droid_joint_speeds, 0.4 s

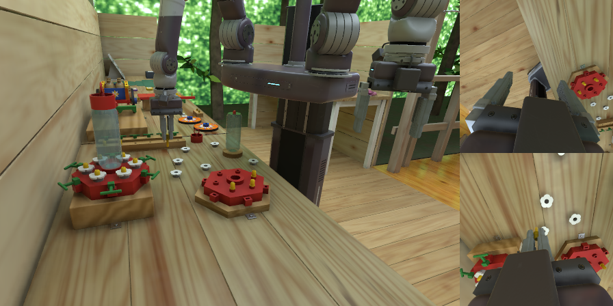R joints -4 23 51 93 -2 13 120, 379 -166 126, 0 -1 -100, -92 40 0, 10. L joints 53 12 19 124 0 24 -19, 236 424 267, 1 1 -100, 57 -82 0, 94. Torso joints 825. Base. Camera 819 589 405, -64 -67 -37, -73 68 4

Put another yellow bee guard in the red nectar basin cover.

[-0.72, 0.14, -0.11, -0.17, 0.00, 0.14, 0.72, 1.00, 0.00, 0.00, 0.00, 0.00, 0.00, 0.00, 0.00, 0.00, 0.000, 0.000, 0.000, 0.000]
